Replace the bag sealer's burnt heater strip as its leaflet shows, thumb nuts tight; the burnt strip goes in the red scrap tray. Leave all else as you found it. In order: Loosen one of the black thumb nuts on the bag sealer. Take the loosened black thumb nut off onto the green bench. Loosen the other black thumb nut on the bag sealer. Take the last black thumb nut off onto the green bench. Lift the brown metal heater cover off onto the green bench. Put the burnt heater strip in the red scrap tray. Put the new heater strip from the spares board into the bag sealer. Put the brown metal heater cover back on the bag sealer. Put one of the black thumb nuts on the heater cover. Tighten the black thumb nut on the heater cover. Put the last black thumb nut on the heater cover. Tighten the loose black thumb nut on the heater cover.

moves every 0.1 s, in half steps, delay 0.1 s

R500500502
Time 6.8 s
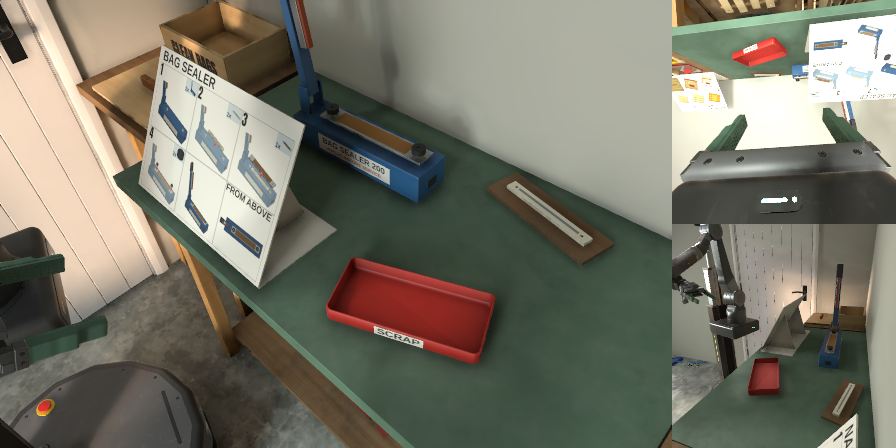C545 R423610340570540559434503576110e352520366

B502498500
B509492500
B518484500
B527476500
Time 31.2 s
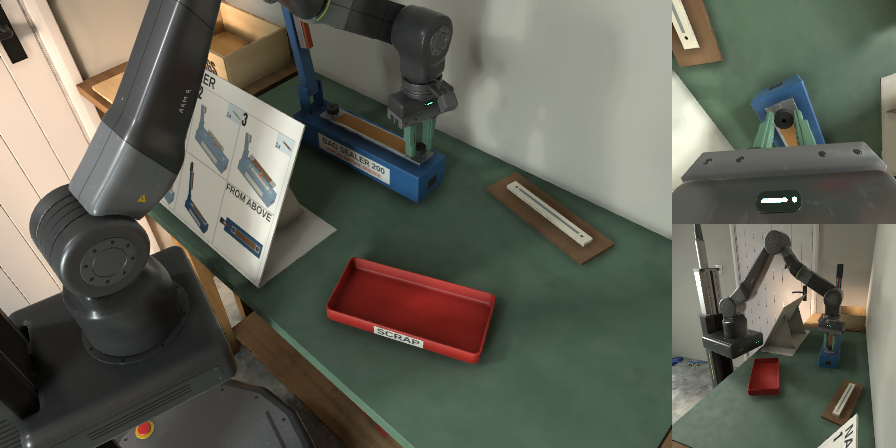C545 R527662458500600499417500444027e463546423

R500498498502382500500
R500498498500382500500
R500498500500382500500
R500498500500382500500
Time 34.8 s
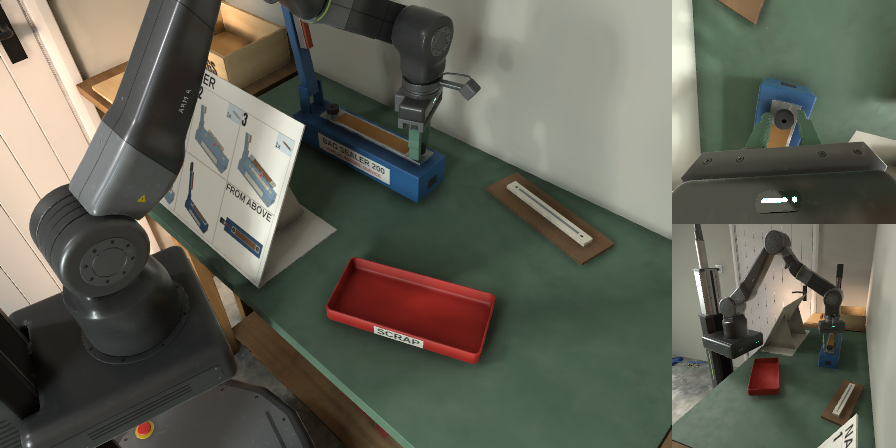C545 R527662458500600500448500415037e463546423

R498498498500618500500
R498498498500618498500
R498498498500610498500
R498498500500572500500
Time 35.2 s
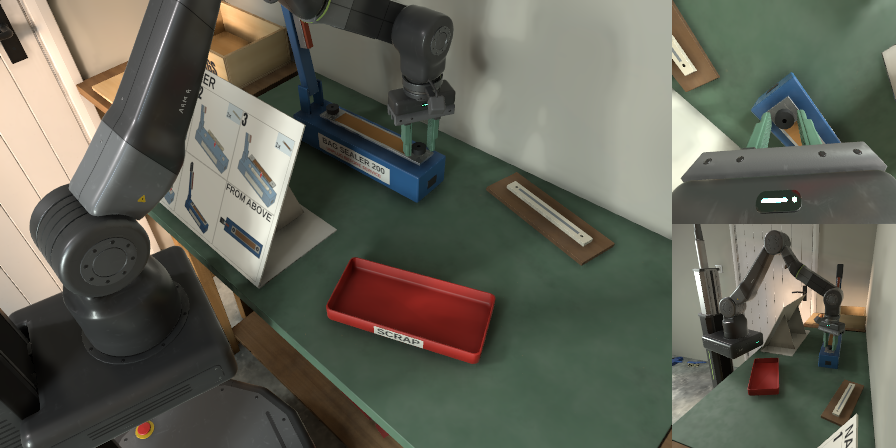C545 R527662458500600500401500486037e463546423

R500498500500530500484
R498500498500508500500
R498500498500494500500
R498498498500452500500
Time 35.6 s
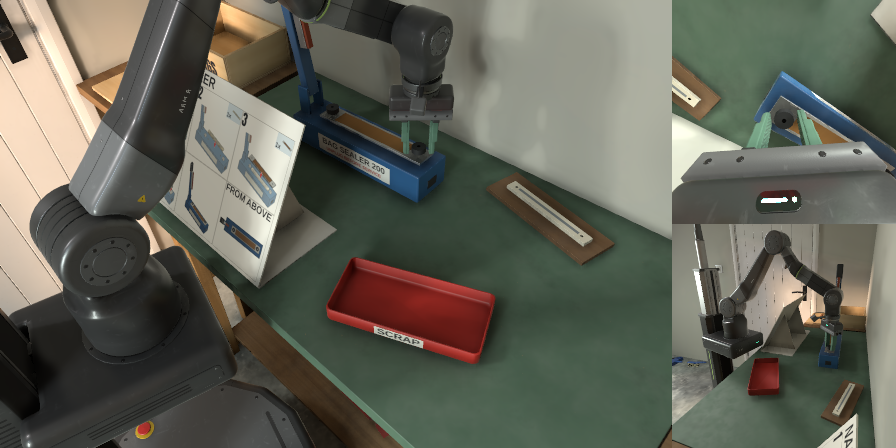C545 R527662458500600500400500509035e463546423

R498498500500408500500
R500498500500386500500
R500498500500382500493
R500498500500380500504
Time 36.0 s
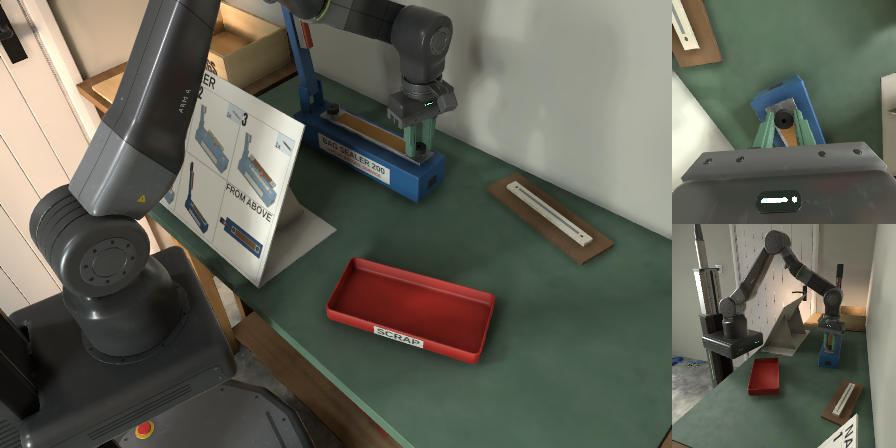C545 R527662458500600500417500444026e463546423

R500498500500380500500
R500498500500382500500
R500498500500382500500
R500498500500382500500
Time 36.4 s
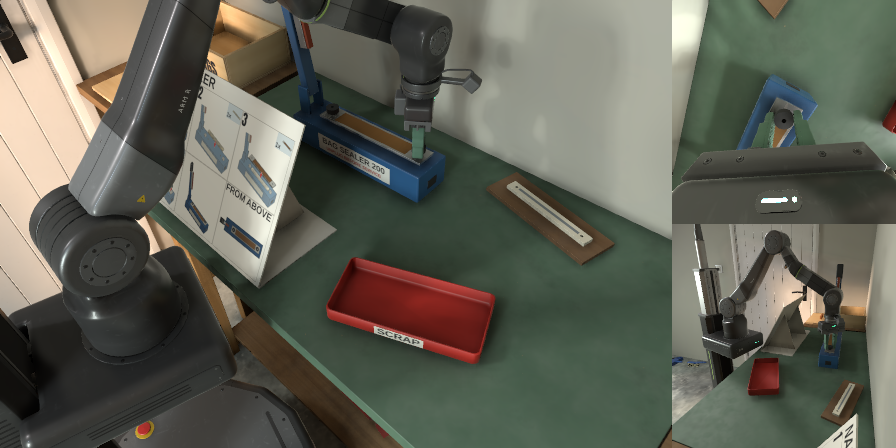C545 R527662458500600500491500400026e463546423

R500498500500382500500
R500498500500382500500
R500498500500382500500
R500498500500382500500
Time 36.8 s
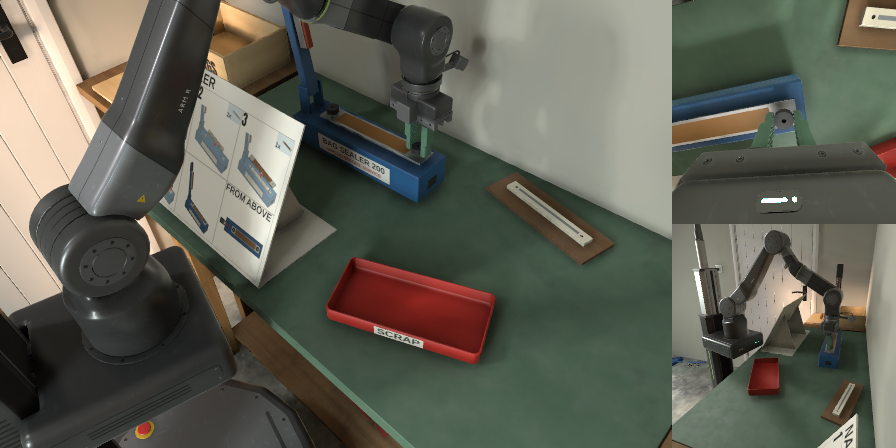C545 R527662458500600500572500430026e463546423

R500498500500380500500
R500498500500380500500
R500498500500382500500
R500498500500382500500
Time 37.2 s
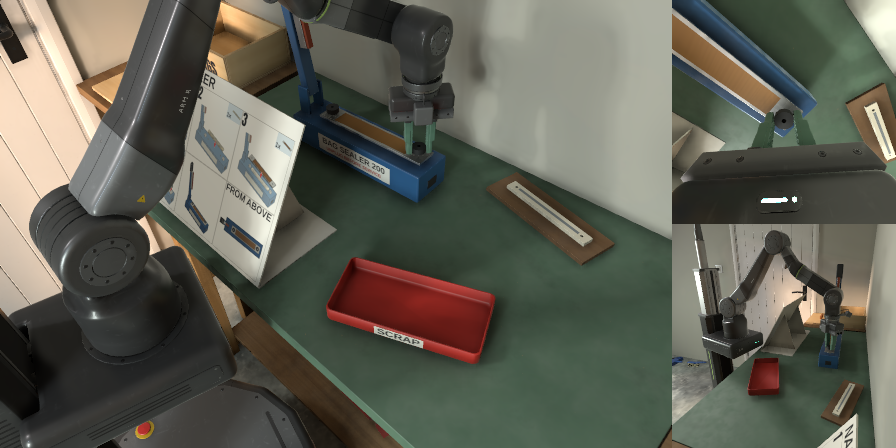C545 R527662458500600500599500512026e463546423

R500498500500382500500
R500498500502382500500
R500498500502388500500
R500498500500428500500
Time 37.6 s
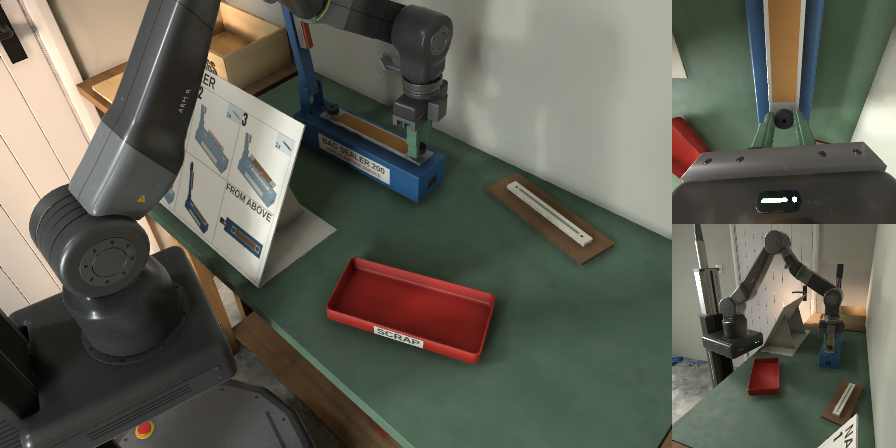C545 R527662458500600500554500584026e463546423

R500498500500470500510
R500498500500490500500
hold
hold
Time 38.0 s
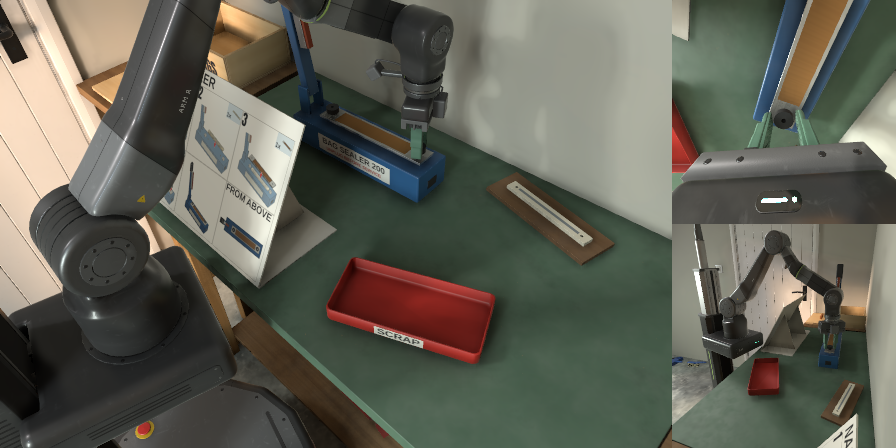C545 R527662459500600500532500595036e463546423

hold
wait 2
R498498498500544500500
R498498498500590500500
R498498498500606498500
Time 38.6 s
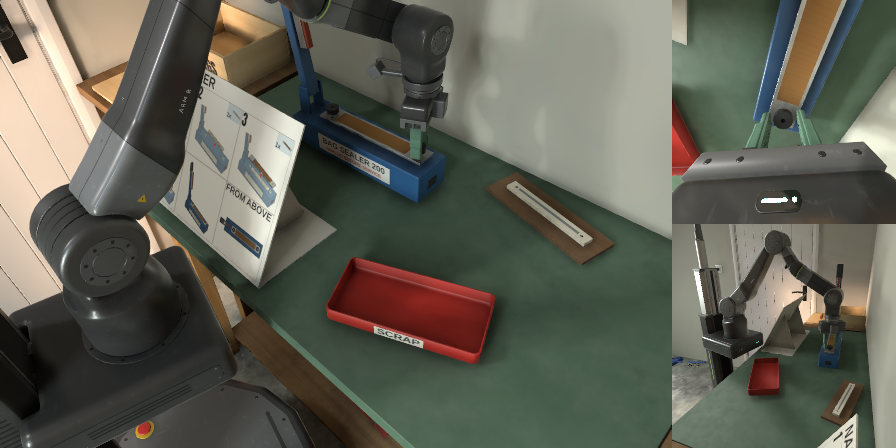C545 R527662459500600500544501590036e463546423

R498498498500606498500
R498498500500606500500
R498498500500606500500
R498500498500608500500
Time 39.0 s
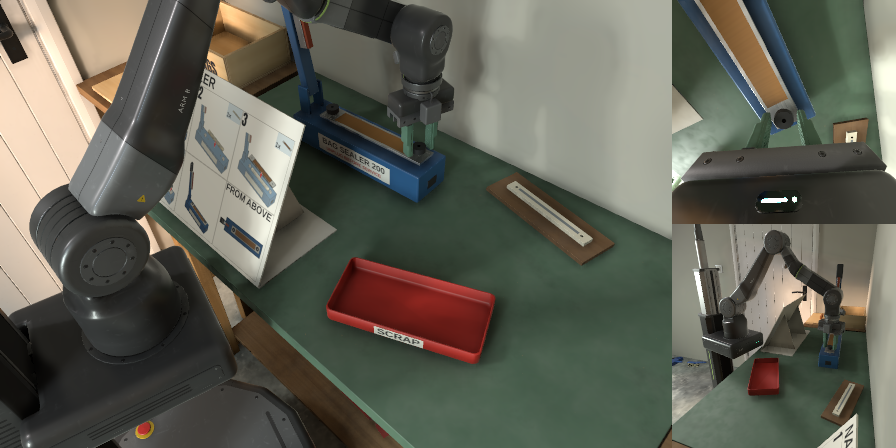C545 R527662458500600500595500531036e463546423

R498498498500608500500
R500498498500606500500
R498498500500606500500
R498500500500606500500
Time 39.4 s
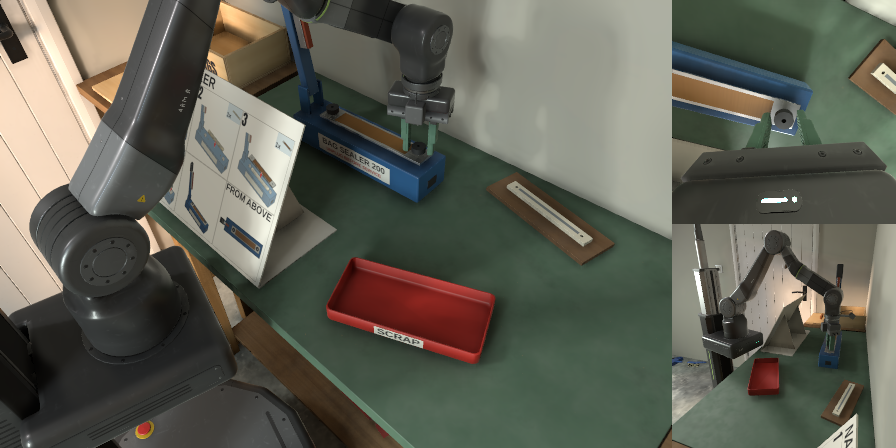C545 R527662458500600500588500453036e463546423

R498500498500606500500
R498498498500606500500
R498498498500608500500
R498498500500608498500
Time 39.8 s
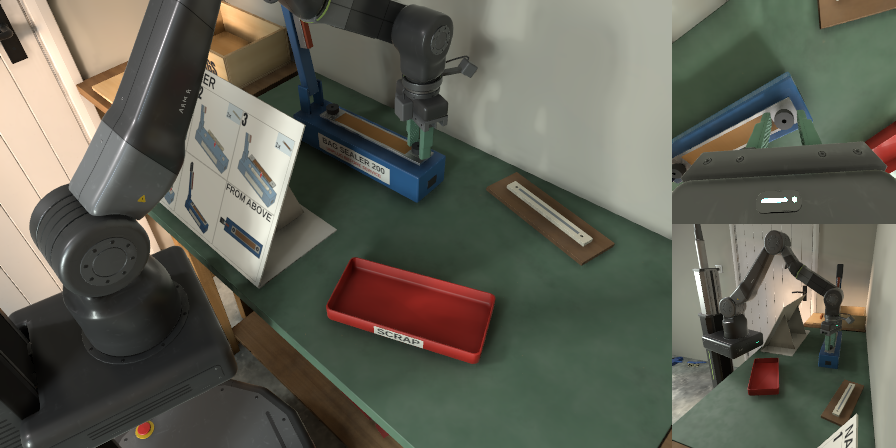C545 R527662458500600499528500404036e463546423

R498498500500606498500
R498498498500606500500
R500498498502600500500
R500500498500566500500
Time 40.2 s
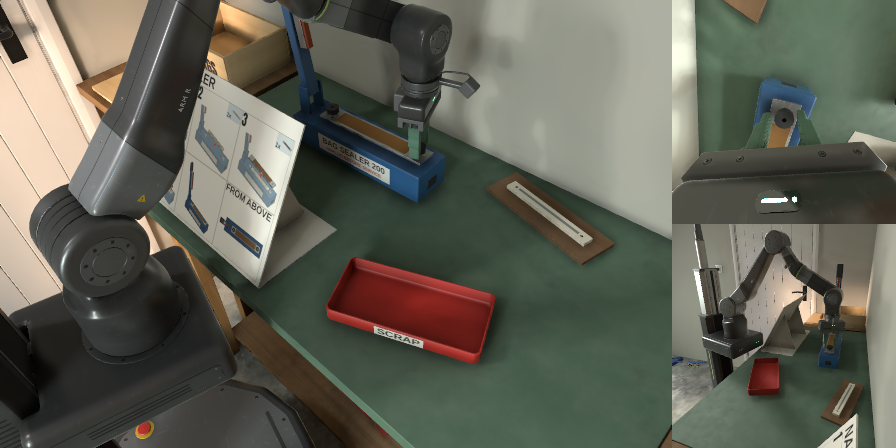C545 R527662458500600499450499413036e463546423

R498498498500528500484
hold
R498498500500494500500
R498498500500456500500
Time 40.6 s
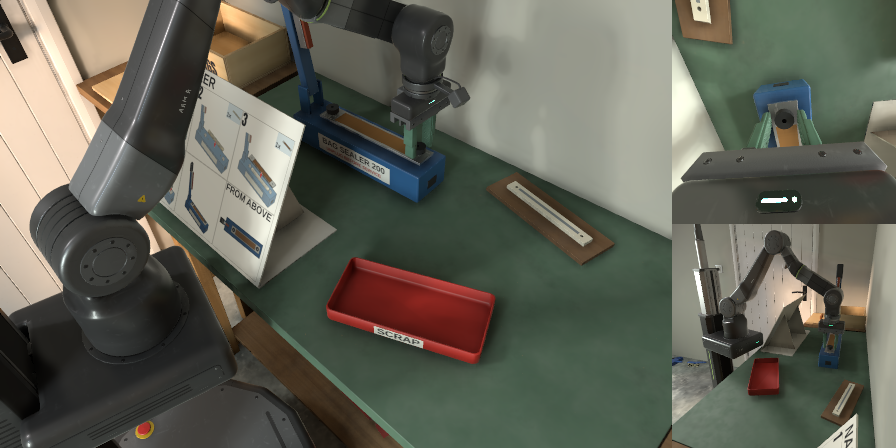C545 R527662458500600500426500432036e463546423

R498498500500416500500
R500498498500396500500
R500498498502394500500
R500498500502394500493
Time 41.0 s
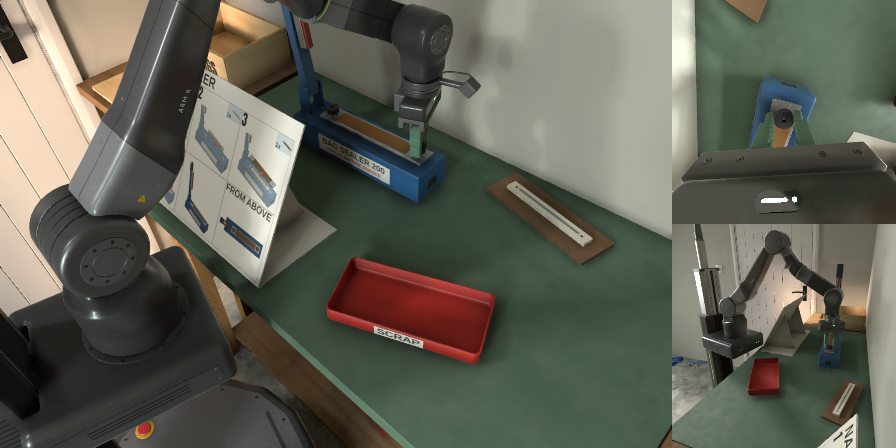C545 R527662458500600499470499405026e463546423

R500498500500392500504
R500496500500392500500
R500496500502394500500
R500496500502394500500
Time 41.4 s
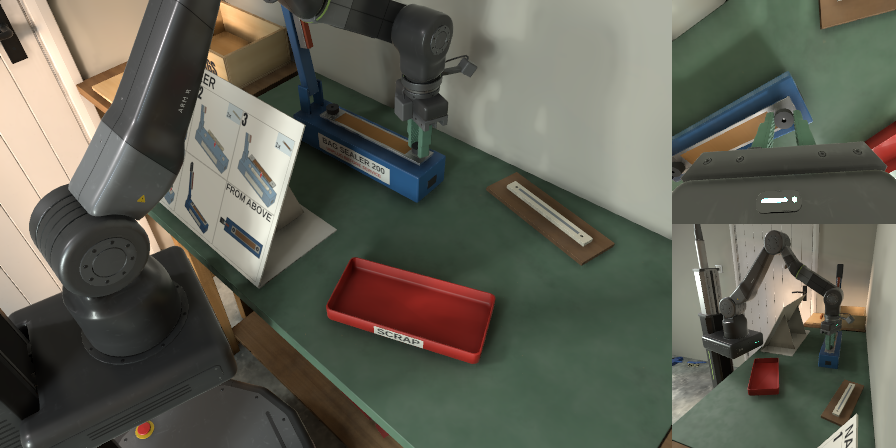C545 R527662458500600499548500412026e463546423

R500496500500394500500
R500496500502394500500
R500496500502392500500
R500496500502392500500
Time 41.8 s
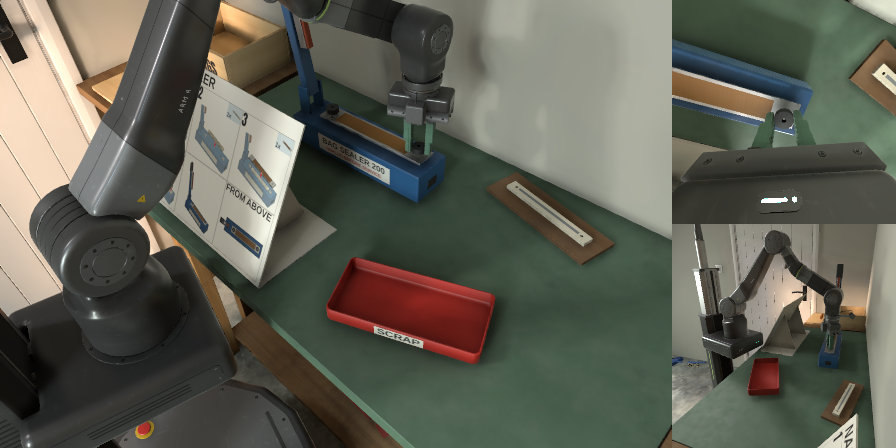C545 R527662458500600499596500473026e463546423

R500494500502394500500
R500494500502394500500
R500494500502392500500
R498494500500394500500
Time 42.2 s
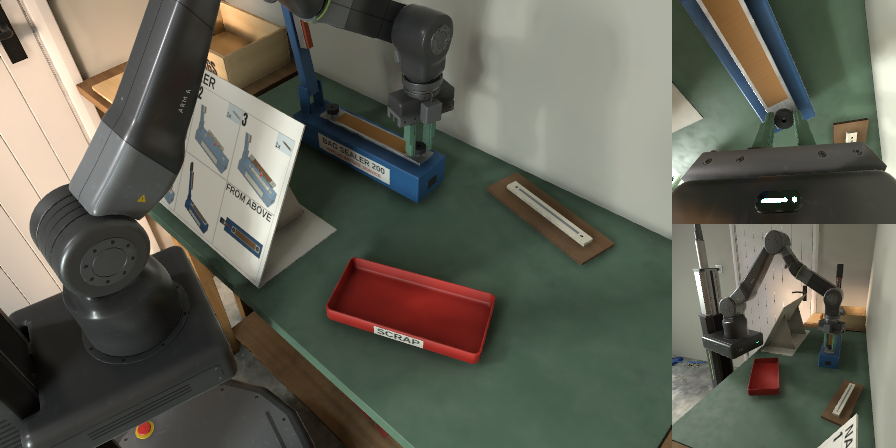C545 R527662458500600500586500550026e463546423

R498498500500400500500
R498498500500434500500
R500498498502472500500
hold
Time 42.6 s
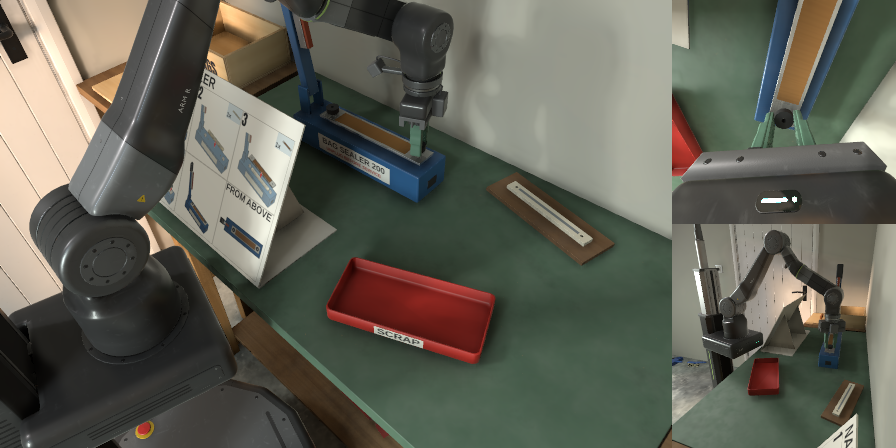C545 R527661459500600499536501593026e463546423

R498500498500498498500
hold
R498498500500500500500
hold
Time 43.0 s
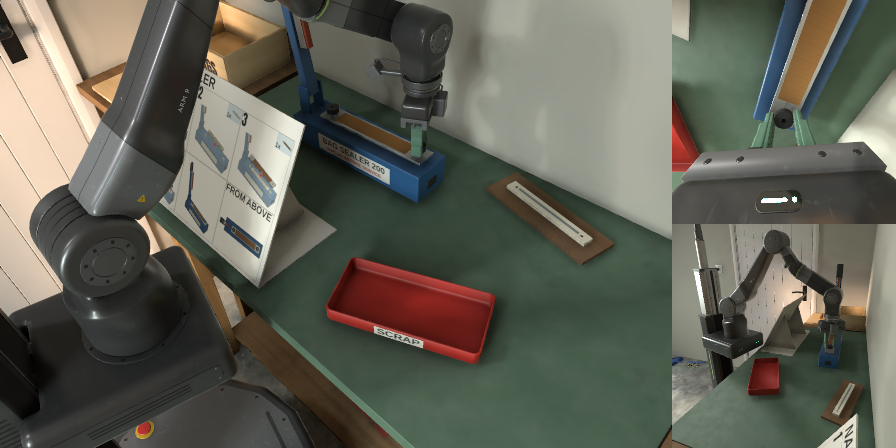C545 R527661458500600500532500595026e463545423

hold
R498482500
R499468506500504500500
R503474535500508500500
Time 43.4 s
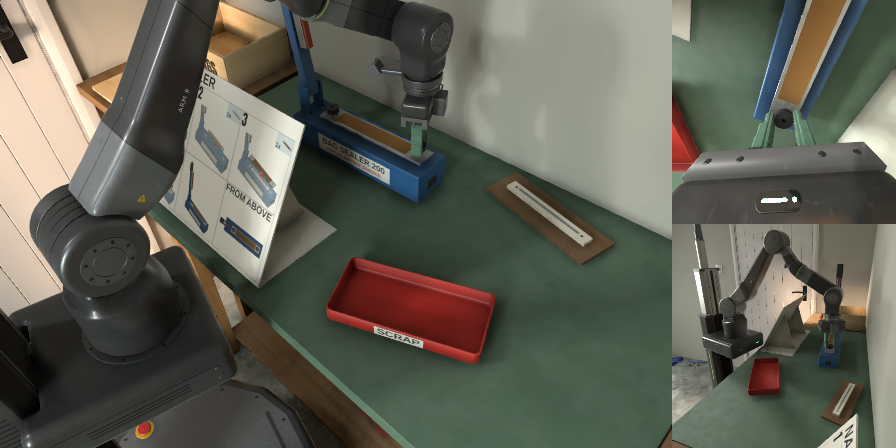C545 R527660459500600500532500595026e463545423

R505496564500512500500
R507520583500514500500
R508534588500514500500
R507546583500516500500
